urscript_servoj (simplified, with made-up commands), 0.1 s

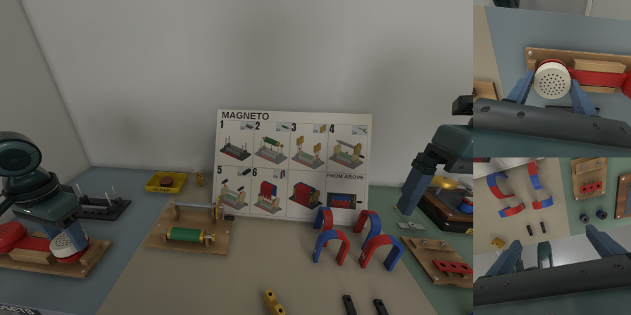R joints 132 62 -104 113 -63 104 -128, 366 -276 1031, 0 0 -100, 0 -100 0, 110. L joints 70 88 -62 119 93 -96 -157, 347 399 882, 1 0 -100, 15 99 0, 61. Torso joints 279. Base. Camera 119 11 1234, 87 10 -49, 12 -99 0
right: servoj([2.3018, 1.0822, -1.8160, 1.9766, -1.0977, 1.8089, -2.2325])
right: rq_move(0)
left: servoj([1.2172, 1.5323, -1.0855, 2.0804, 1.6217, -1.6842, -2.7423])
left: rq_move(114)
set_torso([0.279])
set_base([0.000, 0.000, 0.0000])

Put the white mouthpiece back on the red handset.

left: servoj([1.2137, 1.5342, -1.0815, 2.0791, 1.6227, -1.6843, -2.8413])
left: rq_move(85)
set_base([0.000, 0.000, 0.0001])
